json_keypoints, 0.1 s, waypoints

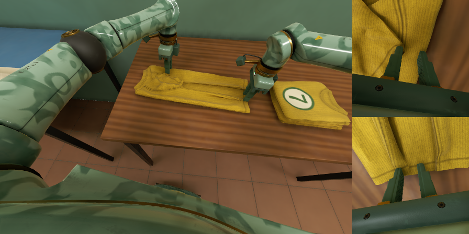R 584 -187 24, -2 0 -100, 100 0 -2, 24. L 659 169 31, -5 2 -100, 100 0 -5, 26. Base. Head 14 60. Camera 190 16 424, 48 12 -87, 24 -97 0
{"right": {"points": [586.2, -187.4, 143.9, 561.9, -186.9, 24.4, 606.3, -187.0, 23.6]}, "left": {"points": [665.5, 166.7, 150.3, 682.1, 168.5, 29.3, 636.0, 168.6, 31.8]}, "base": [0.0, 0.0, 0.000], "head": [0.244, 1.047]}

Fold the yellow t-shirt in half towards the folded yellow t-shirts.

{"right": {"points": [600.6, -186.2, 143.1, 574.3, -186.1, 23.9, 618.8, -186.1, 22.4]}, "left": {"points": [673.4, 166.1, 149.7, 694.4, 168.0, 29.3, 648.2, 168.0, 30.1]}, "base": [-0.2, -0.4, 0.001], "head": [0.241, 1.046]}
